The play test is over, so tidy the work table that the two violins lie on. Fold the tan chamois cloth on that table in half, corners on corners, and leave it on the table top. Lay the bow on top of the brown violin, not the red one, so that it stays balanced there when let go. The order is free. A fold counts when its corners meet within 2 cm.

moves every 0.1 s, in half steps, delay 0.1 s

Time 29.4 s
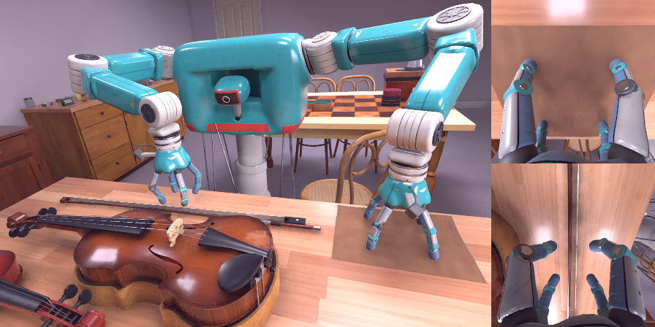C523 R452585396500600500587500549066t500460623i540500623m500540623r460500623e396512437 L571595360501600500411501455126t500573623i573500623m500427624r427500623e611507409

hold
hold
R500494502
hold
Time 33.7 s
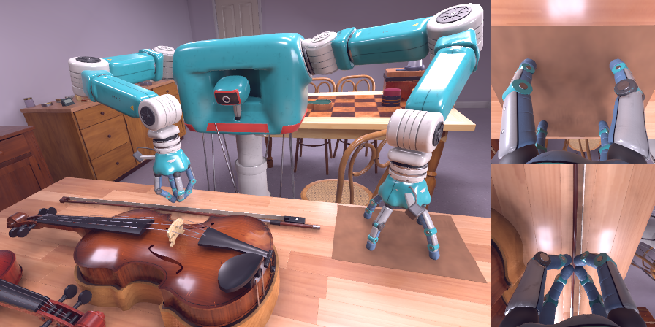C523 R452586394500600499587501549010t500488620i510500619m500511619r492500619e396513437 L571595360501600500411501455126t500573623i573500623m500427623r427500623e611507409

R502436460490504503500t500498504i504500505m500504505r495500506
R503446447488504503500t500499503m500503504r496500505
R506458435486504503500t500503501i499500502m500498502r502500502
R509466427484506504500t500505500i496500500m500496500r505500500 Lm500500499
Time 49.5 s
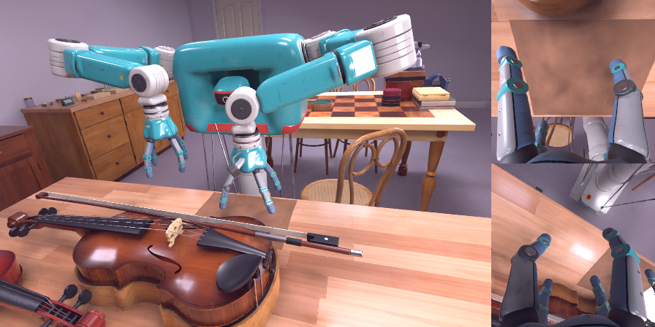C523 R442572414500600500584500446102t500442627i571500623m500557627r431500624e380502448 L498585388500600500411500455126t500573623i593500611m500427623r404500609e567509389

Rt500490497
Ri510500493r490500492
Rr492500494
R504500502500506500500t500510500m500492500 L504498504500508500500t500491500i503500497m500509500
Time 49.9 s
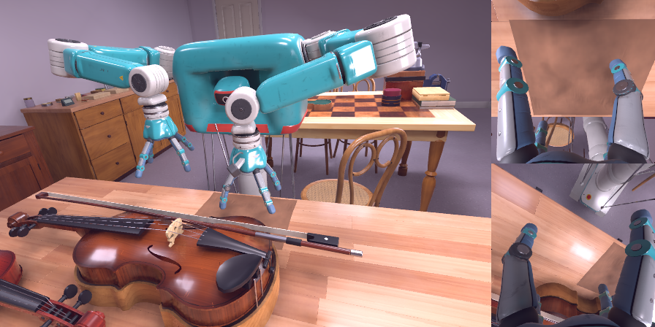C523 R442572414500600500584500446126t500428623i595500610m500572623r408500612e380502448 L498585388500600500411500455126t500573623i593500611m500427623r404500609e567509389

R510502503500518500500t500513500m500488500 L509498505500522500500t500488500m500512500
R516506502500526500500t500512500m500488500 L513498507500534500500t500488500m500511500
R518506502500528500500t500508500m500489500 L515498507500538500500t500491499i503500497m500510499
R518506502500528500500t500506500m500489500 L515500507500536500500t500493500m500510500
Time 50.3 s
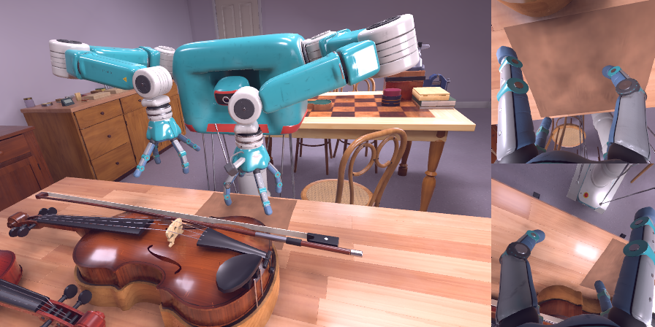C523 R444573415500600500578500437108t500440623i596500608m500561623r404500608e381502446 L499585388501600500405500468110t500562623i593500611m500438624r404500609e568509389

R518506502500528500500t500505500m500489500 L515500505500536500500t500495500m500511500
R518506502500528500500t500505500m500489500 L515498507500538500500t500495500m500511500
R518506502500528498500t500506500m500489500e515498490 L515498507500536500500t500494500m500511500
R518506502500528498500t500507500m500489500e515500490 L515498507500536500500t500493500m500511500
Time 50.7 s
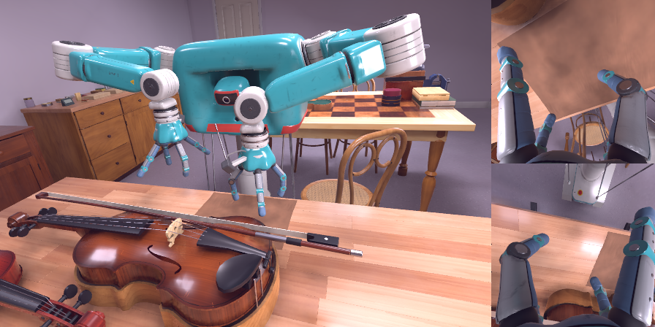C523 R448575415500600500562500422089t500447624i596500608m500549623r404500609e384503444 L503585389500600500400500496091t500554623i593500612m500450624r404500609e571509389

R518504500500528500500t500508500m500488500 L515500507500536500500t500492500m500512500
R518506502500528500500t500508500m500488500 L515500507500536500500t500492500m500512500
R518506502500528500500t500507500m500488500 L515498505500536500500t500492500m500512500
R518506502500528500500t500511500m500488500 L515498505500538500500t500490500m500513500
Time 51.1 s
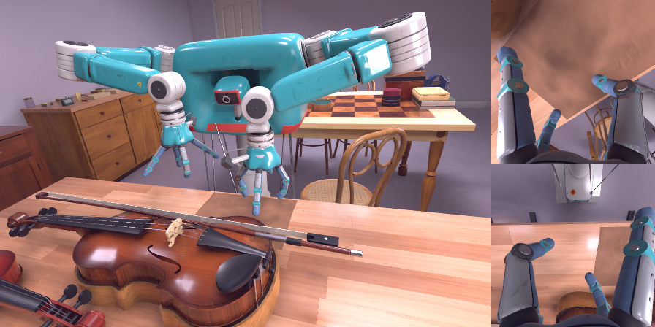C523 R452576415500600500544500410067t500455624i596500608m500536624r404500609e388504442 L506586390500600500403500523069t500545623i593500612m500463624r404500609e574509390

R518506502500526500500t500512500m500494500 L515500507500538500500t500488500m500506500
R516506500500528500500t500513500m500494500 L515500507500536500500t500488500m500506500
R518506500500528500500t500505499m500497499 L515498507500536500500t500488500
R518504502500528500500t500508497i498500502m500485495r501500501 L513498507500536500500t500494498i503500498m500513496r501500501
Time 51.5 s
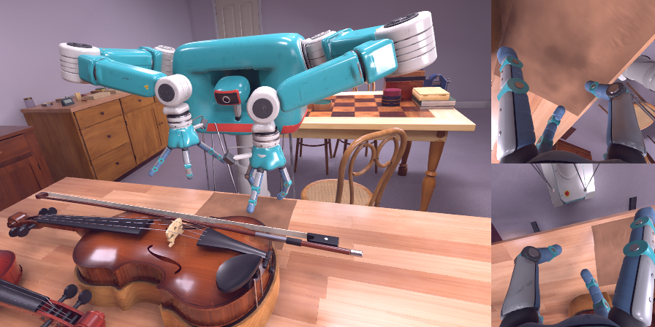C523 R456579415500600500522500402042t500470624i596500608m500526624r404500609e391505440 L509586391500600500415500552043t500530623i593500612m500474624r404500609e577509390

R518504502500528498500t500504500i499500500m500499500r500500499 L513498505500536500500t500497500i503500497m500502500r499500499
R518506502500526498500t500507498i499500501m500491497r501500500 L515498505500536500500t500494498m500508497r501500500
R516506502500526500500t500514495i497500502m500484492r503500502 L515498507500536500500t500487495i499500501m500515492r502500502e508492503
R518506502500528500500t500501500i502500498m500501500r498500498 L515500507500536500500t500499500i501500499m500499500r499500499
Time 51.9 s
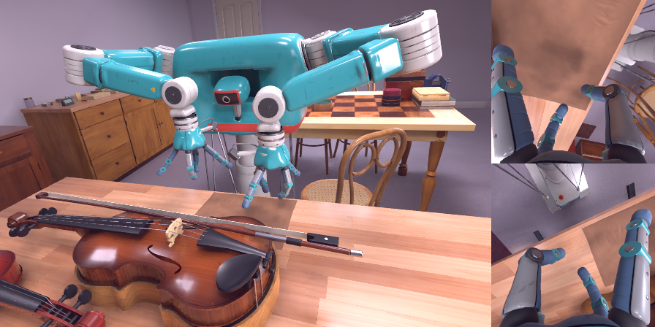C523 R460580415500600500502500400027t500477622i594500611m500518621r407500611e394507438 L512586392501600500432500573028t500523622i595500609m500481622r406500610e579508391

R518506500500528500500t500497502m500509503r497500497 L513498505500536500500t500503502i501500499m500492503r497500497
R516508500500522500500r494500494 L515500507500536500500
R516508498500512500500 L515498507500536500500i503500497r497500497
R516508498500506500500t500499501 L515500507500538500500i503500497
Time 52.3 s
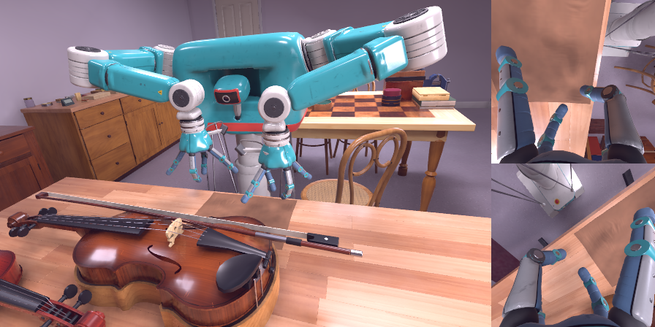C523 R464582414500600500484500401031t500477623i596500609m500521622r408500612e397508437 L515587393501600500455500589032t500523623i593500611m500478623r406500611e582507392

R516508498r497500497 L515500505500538500500
R516508496r497500497 L515498505500536500500
R518510496e517504492 L515498507500536500500
R518510498e517502492 L513500507500536500500
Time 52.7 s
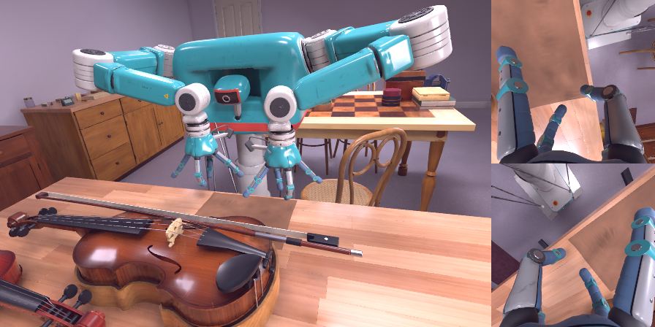C523 R467585413500600500482500402033t500476623i596500609m500523623r407500612e401510435 L518587394501600500481500598034t500523623i593500611m500476623r406500611e585507393

R516508496 L515498507500536500500
R516508496 L515498507500536500500e511492505
R516508496 L513498505500536500500e506490503
R512506499 L511498505500528500500
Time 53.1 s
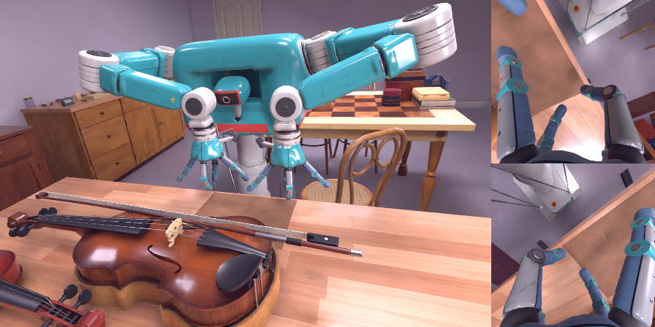C523 R471587412500600500482500402033t500476623i596500609m500523623r407500612e405511434 L521587395501600500509500600034t500523623i593500611m500476623r406500611e587506394

R506502499 L506498503500514500500
hold
hold
hold
R498512502 L498512500
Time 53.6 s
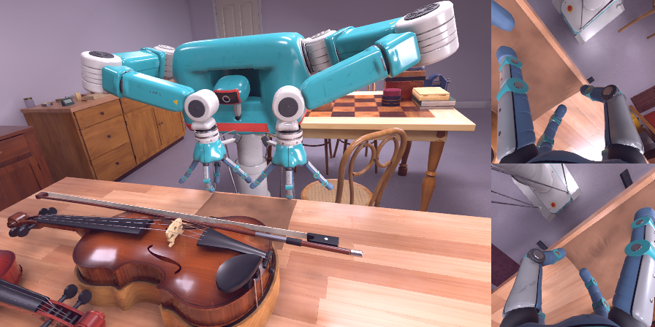C523 R472588412500600500482500402033t500476623i596500609m500523623r407500612e406512434 L522587396501600500518499598034t500523623i593500611m500476623r406500611e588506394

R496524500 L498526498
R496528500 L498532498498500502500
R498524500 L500528498
R500518502 L500520500
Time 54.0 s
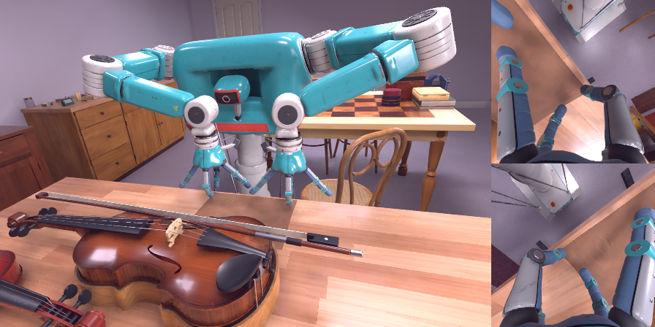C523 R471593412500600500482500402033t500476623i596500609m500523623r407500612e406514434 L521592395500600500518500598034t500523623i593500611m500476623r406500611e587509394

R500512502 L500514502
R500506500 L500506502
hold
hold
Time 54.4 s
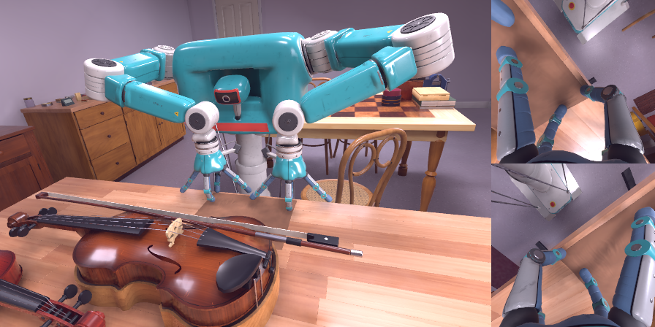C523 R471595412500600500482500402033t500477623i596500609m500523623r407500612e407516434 L521595395500600499518501598033t500523623i593500611m500477623r406500611e587511393

R500502500t500505500m500496500 L500502502t500496501m500504501r497500498
R500500502 L502498502
R500500502t500505500 L502498504t500495500
R500500502t500505500m500496501 L502500504t500494500m500505500
R500500504t500505500m500496501 L503500506t500494500m500505500
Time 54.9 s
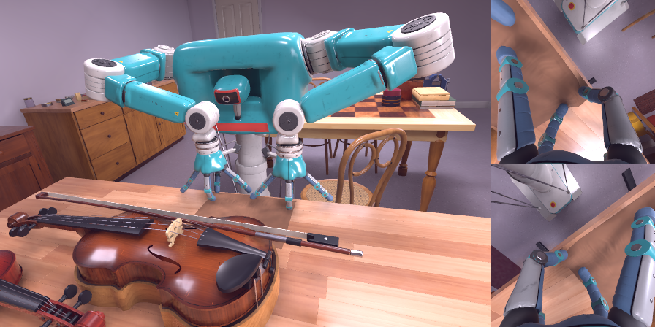C523 R471595412500600500482501402027t500480623i596500609m500520623r407500612e407516434 L521595395500600499518501598027t500520624i593500611m500480623r405500609e587511394

R501500506t500505500m500496500 L503500508t500495500m500505500
R501500506t500505500m500495500 L503498508t500495500m500505500
R501500506t500505500m500495500 L503498506t500495500m500505500
R503500506t500505500 L503498506t500495500m500505500
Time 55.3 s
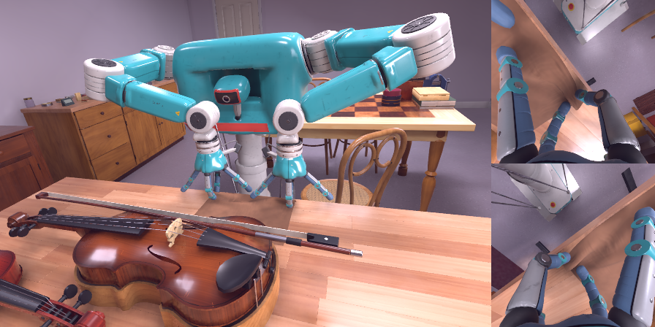C523 R471595413500600500482500402016t500486623i596500609m500515623r407500612e407516434 L522595396500600499518501598014t500513623i593500611m500486623r404500608e587511394

R503500506t500505500m500495500 L503498506t500495500m500505500
R501500506t500505500m500495500 Lt500495500m500505500
R501498506t500505500 L502498504t500495500m500505500
Rt500505500m500496500 Lt500495500m500505500
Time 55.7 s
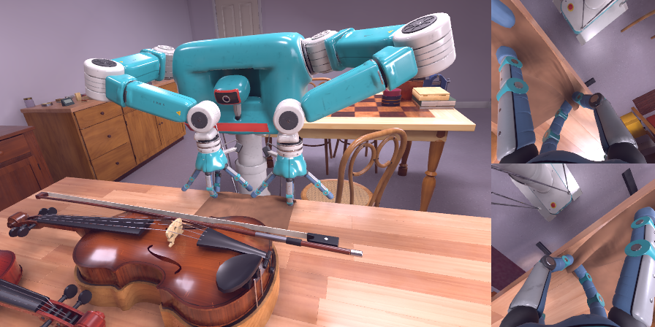C523 R472595414500600500482500402005t500492623i596500609m500510623r407500612e407516434 L522595397500600499518501598002t500507623i593500611m500491623r404500608e588511394

Rt500505500m500495500 L500500504t500494499m500506500
R500500502t500506500 L500500504t500493496i503500498m500509496
R500500502t500507499m500493501 Lt500481488i501500499m500525483r504500503
Rt500509495i499500501m500488494r497500497 L502502504t500471477i498500502m500537467r505500504
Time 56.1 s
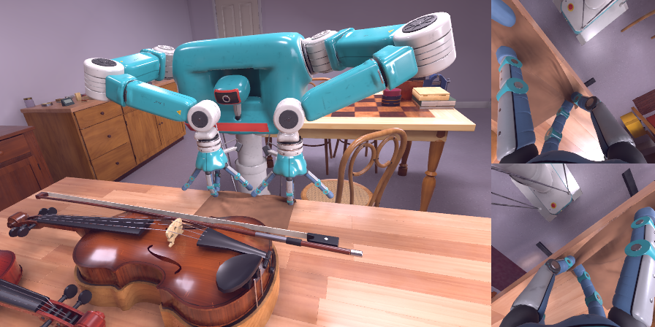C523 R472595414500600500482500402000t500495625i596500609m500508624r407500612e407516434 L522594397500600499518501598000t500505625i594500611m500492625r404500608e588510394

R500502504t500521485i496500504m500472480r499500499 Lt500468474i495500504m500539462r505500504
Rt500532474i495500504m500461463r502500501 L502500504i495500504r505500504
Rt500534473i495500504m500459460r504500503 L502498504i495500504r505500504
R503492508i495500504r504500503 L503490508i495500504r506500504
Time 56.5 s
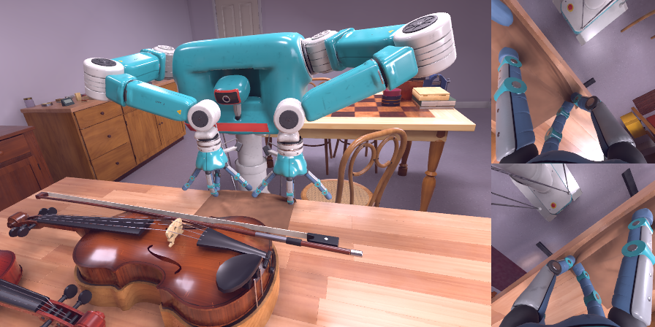C523 R472595415500600500482500402000t500495625i594500611m500507625r409500613e407516434 L522595398500600499518501598000t500505625i591500613m500493624r409500613e588510394

R503484514i495500504r503500502 L503482514i494500504r506500504
R506476520t500533473i494500504 L506476518i496500503r506500504
R508474525i494500504 L508474523r506500503
R511472529i495500503r499500499 L511472529i498500501r506500503
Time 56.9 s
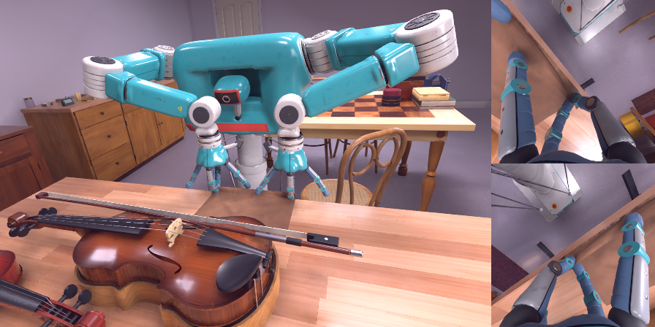C523 R473592417500600500482500402000t500495625i588500616m500507625r416500618e406514434 L523592400500600500518500598000t500505625i585500618m500493624r416500617e589509394

R511474529i494500503 L511474529i499500500r506500503
R506482520i495500503 L506484520r505500503
Ri495500503 Li498500501
R500498502i496500502 Li495500502
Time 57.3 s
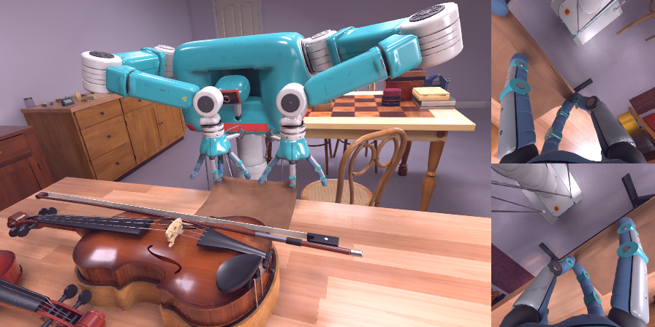C523 R474588422500600500482500402000t500495625i581500619m500507625r419500620e407512434 L525587405500600499518501598000t500505625i583500618m500493624r422500621e591506396

Li495500503
Li496500502
Ri498500500 L500496502i496500502
R497488490504500498500 L497488490504500498500i497500501
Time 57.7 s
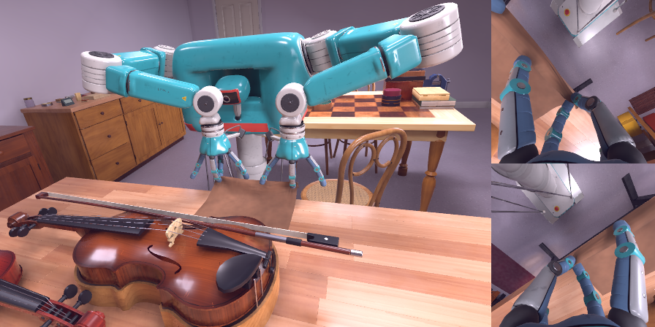C523 R474588422500600500482500402000t500495625i577500621m500507625r419500620e406512434 L525587405500600499518501598000t500505625i579500621m500493624r424500622e591506396

R491474473510500497500i499500500 L493472471510500495500
R486466455518500494500 L486466455518500494500
R483470447523500492500 L483472449525500492500i499500500
R481484446527500491500 L483484445529500489500
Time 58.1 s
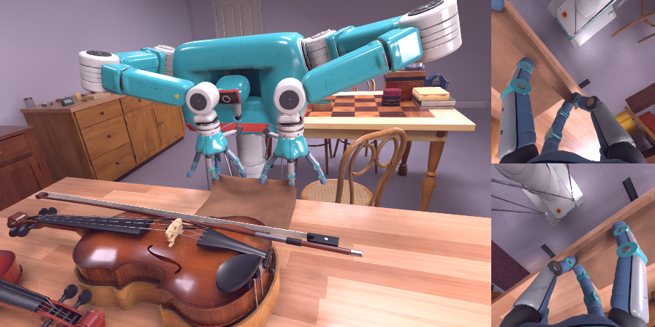C523 R473584417502600507482508402000t500495625i575500621m500507625r419500620e405511434 L523583400503600507518493598000t500505625i576500622m500493624r424500622e589504395

R481496446531500491500 L482496443531500489500
R483508447531500489500 L483508447531500491500
R485518451529500489500 L483518453529500491500e440528482
R486524461525500492500e547536491 L486522461523500492500e444530485
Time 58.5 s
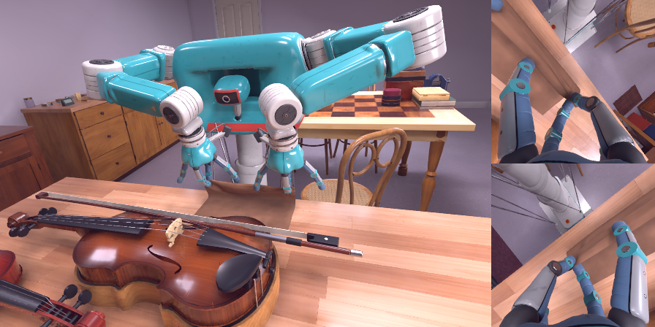C523 R469583405510595530484531406000t500495625i576500621m500507625r419500620e408517433 L520582388510595530517469594000t500504624i575500622m500494623r424500622e580508391

R489526471518500494500 L489524469518500494500
R492526477512500497500 L494528478512500495500
R494530484512500497500 L496530484512500495500
R495522488508500497500 L497522490508500497500
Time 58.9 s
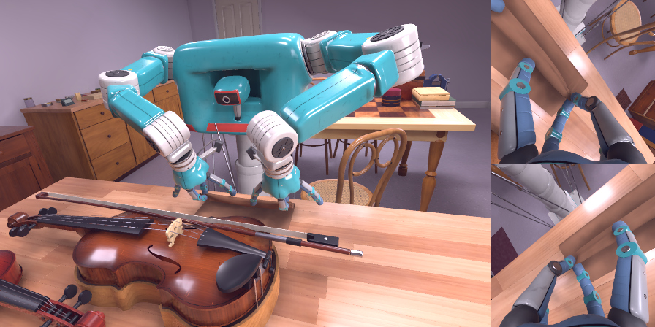C523 R467589398515589544486546412000t500495625i576500621m500507625r419500620e417525432 L517588381515589544515454588000t500504624i575500622m500494623r424500622e570514389

R498510496 L498510496
hold
hold
R500498500500500500500 L500496502500500500500
